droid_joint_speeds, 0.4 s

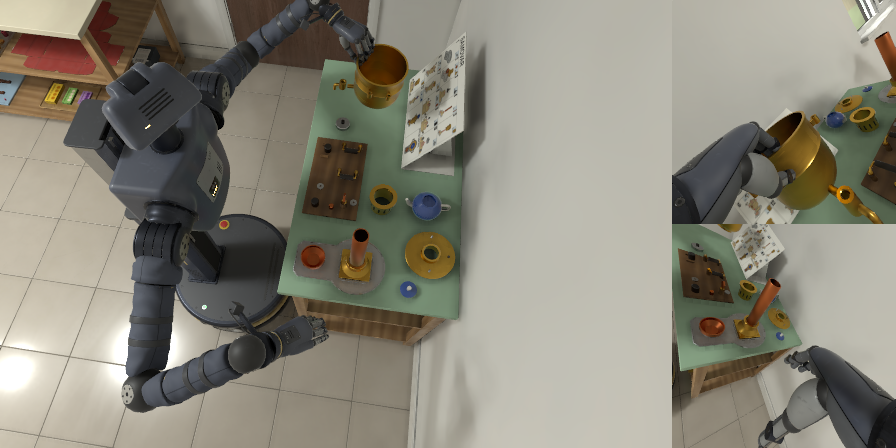R joints -4 70 32 122 93 -87 -12, 400 -375 267, 0 0 -100, 79 61 0, 96, tips 15 -12 123, 21 106 124, 4 106 125, -13 107 122, -28 104 102. L joints 1 60 38 95 99 -78 -37, 476 499 294, 37 -23 -90, -77 47 -44, 2, tips 15 -35 124, 19 -53 124, 4 -50 124, -12 -52 122, -27 -68 109. Torso joints 640. Base. Camera 499 -528 1313, -3 40 -92, 99 11 1

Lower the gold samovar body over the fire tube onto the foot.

[0.00, 0.00, 0.00, 0.00, 0.00, 0.00, 0.00, 0.00, 0.000, 0.000, 0.000, 0.000, 0.000, 0.000, 0.000, 0.000, 0.000, 0.000, 0.000, 0.000, 0.000, 0.000, 0.000, 0.10, 0.18, -0.33, 0.51, -0.08, 0.37, 0.62, 1.00, 0.000, 0.000, 0.000, 0.000, 0.000, 0.000, 0.000, 0.000, 0.000, 0.000, 0.000, 0.000, 0.000, 0.000, 0.000, 0.001, 0.000, 0.000, 0.000]
